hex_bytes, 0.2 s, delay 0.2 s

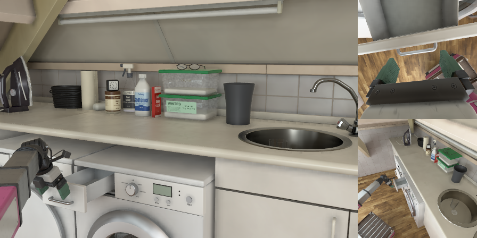R -446 477 1262, 19 91 37, 89 0 -45, 94. Camera 1281, 0 17 99, 100 0 0

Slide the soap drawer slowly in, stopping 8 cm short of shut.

82B800810800800800000
